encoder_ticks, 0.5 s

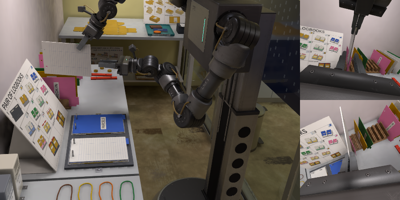R joints 121 4 -119 101 -70 -7 19, 612 -96 1159, 55 -15 -82, -25 -97 0, 2. L joints 18 -6 -68 111 63 -30 -23, 523 -67 1092, 97 -25 0, -25 -97 -3, 23. Torso joints 826. Base. Camera 613 1293 1616, -20 -87 -46, -98 20 5
3426,2093,692,3194,1253,1965,2262,2,2252,1982,1272,3309,2764,1708,1787,23,826,0,0,2048

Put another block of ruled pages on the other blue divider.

3427,2095,692,3197,1253,1963,2263,0,2330,1964,1303,3191,2695,1685,1924,23,826,0,0,2048
